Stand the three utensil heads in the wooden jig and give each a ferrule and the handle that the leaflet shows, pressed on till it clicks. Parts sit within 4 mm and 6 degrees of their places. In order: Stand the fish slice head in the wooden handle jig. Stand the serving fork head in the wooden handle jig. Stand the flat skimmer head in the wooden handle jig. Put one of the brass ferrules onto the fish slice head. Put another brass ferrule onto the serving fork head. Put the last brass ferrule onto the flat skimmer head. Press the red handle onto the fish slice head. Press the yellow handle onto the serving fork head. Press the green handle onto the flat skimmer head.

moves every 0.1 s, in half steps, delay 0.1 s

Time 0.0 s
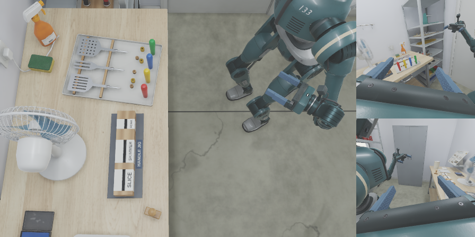C571 R552751497513507401404474486110e589808563 L592760373420508560558539572110e664822362

hold
R500494500 L500494500
R500480500e499480502 L500480500e500482497
R500464500e500464500 L500464500e500464500
R500456500e500456500 L500456500e500456500
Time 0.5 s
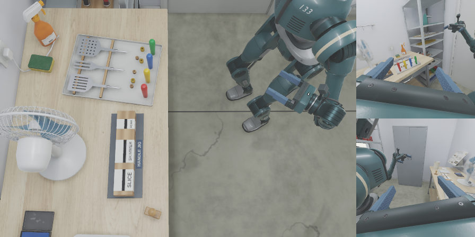C571 R552748497513507401404474486110e589806564 L592757373420508560557538572110e664820361

R500456500e497458500 L500456500e498458499
R500462500e501462498 L500464500e500462503
R500476500e505474496 L500476500e503472510
hold
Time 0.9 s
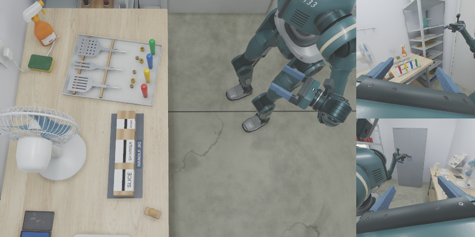C571 R552739497513507401404474486110e588797564 L592748373420508560558538572110e664810361

hold
hold
hold
hold
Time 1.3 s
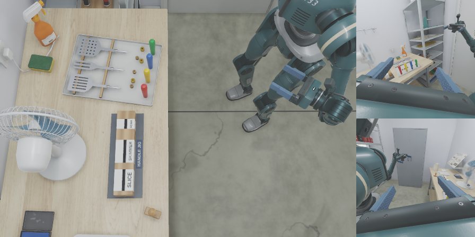C571 R552739497513507401404474486110e589795563 L592747373420508560558538572110e664809362

L487500481503490490488
L469500461505478479475
L456500451508474476500
L446502449509474474476
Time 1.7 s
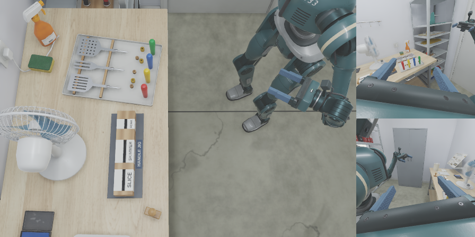C571 R552739497513507401404474486110e589795563 L587748367415515551553531579092e665806358

L436506452509476474500
L432510458508474476482
L429516466508472476500
L425522471508472476484e478454459
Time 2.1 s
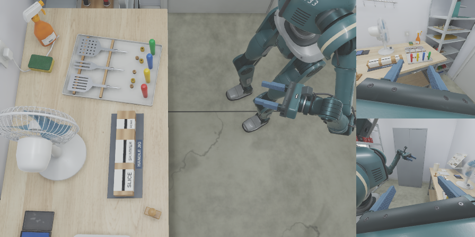C571 R552739497513507401404474486110e589795563 L573750358411529536542517589061e665795346

L423528477506472477500e466458465
L421532483506472477484e457464471
L422536488506472477500e442472481
L421542493505470479489e430484491
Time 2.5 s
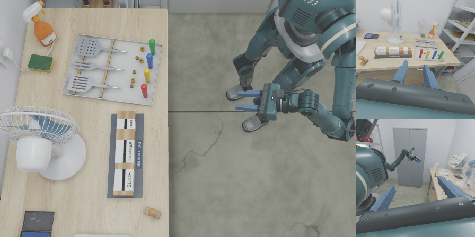C571 R552739497513507401404474486110e589795563 L556756353412544519524506597036e658786338

L421548497507470480500e423496504
L421552500507470480500e416504514
L420556502504470481500
L422560503504470481500
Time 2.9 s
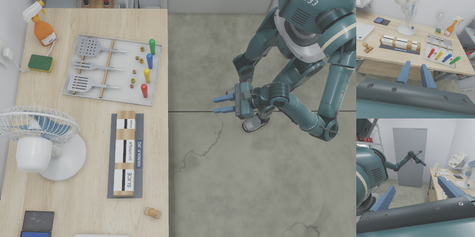C571 R552739497513507401404474486110e589795563 L538767352418557502502500600028e641784339

L426564503506470482500
L428570505504468484500
L432572503503468482500
L437572502503470482500
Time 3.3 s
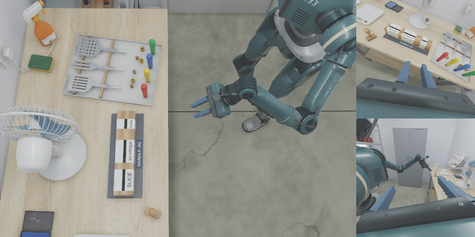C571 R552739497513507401404474486110e589795563 L522781353428568485478498598028e624785346

L446566500506470482500e441488534
L458556500504472484500e452474519
L477534501503482490500e471480509
L492512501e490492503
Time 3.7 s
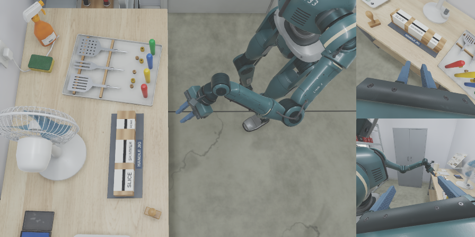C571 R552739497513507401404474486110e589795563 L511795352442577473458500591028e611783352

hold
hold
B500500499
B504503493
B512508481
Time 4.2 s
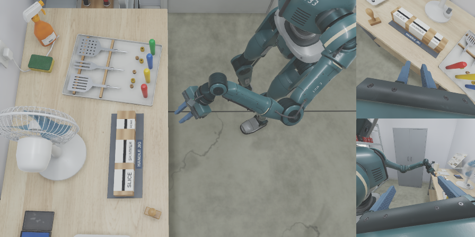C571 R552739497513507401404474486110e589795563 L511795352443578473457500590028e610781353

B521514467
B528519455
B535524444
B540526436
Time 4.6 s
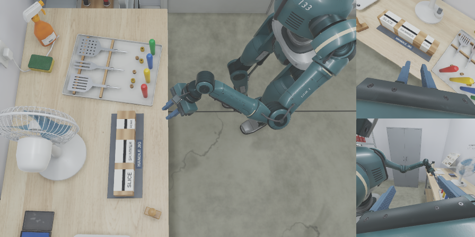C571 R551739497503507400404474495110e593795559 L496795357441577478466500594028e595782348

B543528431
B545529428
B545529428
B544528430
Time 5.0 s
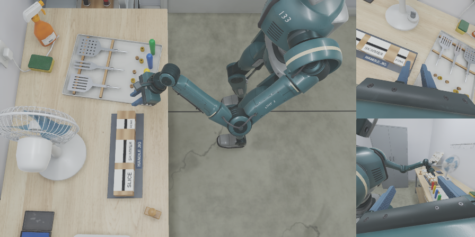C571 R547739498482507402405474515110e602795549 L464795372437578491486500599028e559781343

B540526436
B536523442
L502498501 B529519452
B522515464
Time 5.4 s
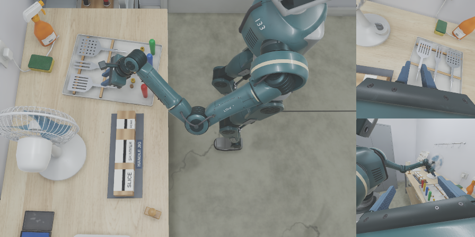C571 R543739499463507407410474534110e608795539 L437795392437578504506500600028e524781345

L503496502499500502500 B514510477
L503498500 B506504490
hold
hold
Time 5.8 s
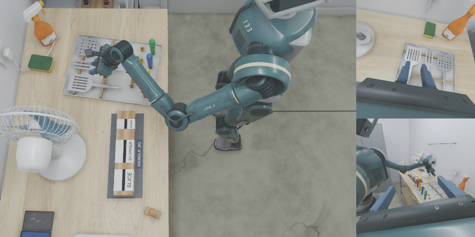C571 R542739500456507410412474541110e609795534 L428795402437577509514500599028e511781348

hold
hold
hold
hold
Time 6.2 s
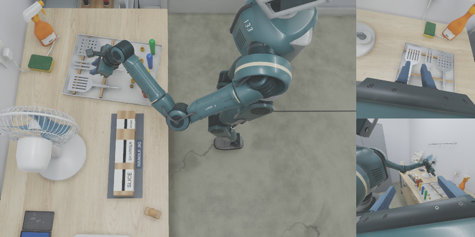C571 R542739500456507410412474541110e610795535 L428795402437577508514500599028e511782348

L498524499e502496487
L495552496e506500482
L494572491500500497500
L496582492
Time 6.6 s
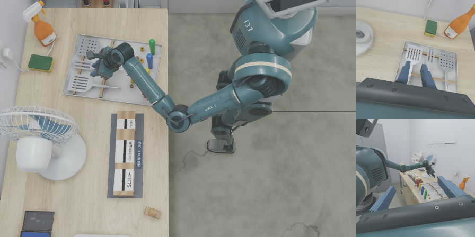C571 R543739500456507410412474541110e609795534 L428801401437577508514500599028e512781345

L496582495
L497572498
L500542500
L502514501500502500500
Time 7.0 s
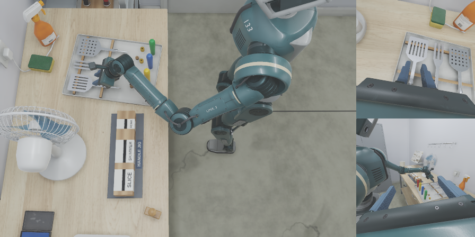C571 R542739500456507410412474541110e609795534 L427818400438578508514500599028e515787345

hold
hold
L490530500
L483558503
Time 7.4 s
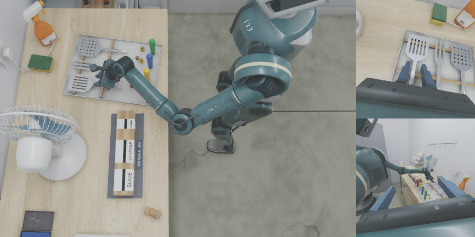C571 R543739500456507410412474541110e609795534 L427820400438578509515500599028e516787345

L488560503e501508513
L494542501e497498500
L498520499e498496496
hold
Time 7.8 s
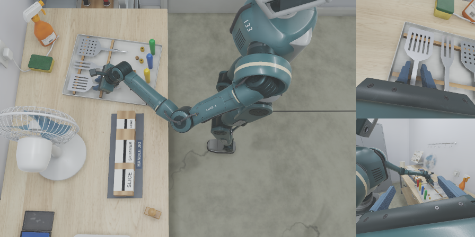C571 R542739500456507410412474541110e609795535 L424831401438578509515500599028e516788347

L500500500
hold
L500500500500500500472
hold
hold
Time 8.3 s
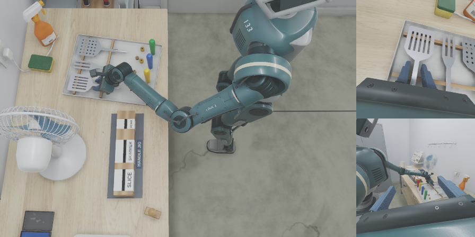C571 R542739500456507410412474541110e609795535 L424832401438578509515500599024e516788347

hold
hold
hold
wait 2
L501482498497504500500
